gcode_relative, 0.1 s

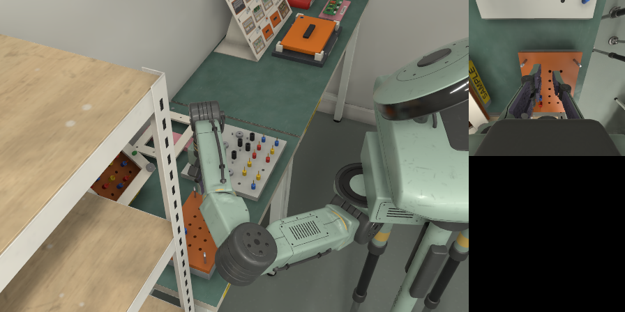R 595 -114 106, 0 0 -100, -95 33 0, 21. Base. Camera 451 755 1094, 6 -71 -71, -100 -8 0

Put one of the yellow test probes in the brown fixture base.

G91 G1 X-10.5 Y-20.0 Z0.1
